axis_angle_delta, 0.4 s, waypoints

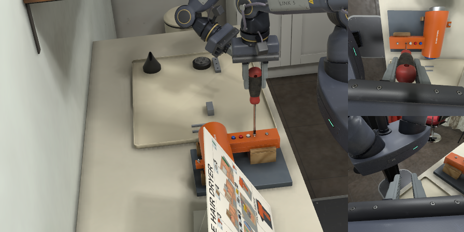R 369 -149 939, -72 54 -44, 60 80 0, 22. L 397 101 1014, 1 1 -100, 100 -8 1, 31. Base. Camera 617 1322 1810, -1 -81 -58, -99 7 -9

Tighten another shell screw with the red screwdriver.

right position: 0.0 0.0 0.0; rotation: -0.51 -0.38 0.77 0.1
left position: 0.0 0.2 -0.2; rotation: 0.00 0.01 -1.00 50.1; gripper: 0.0
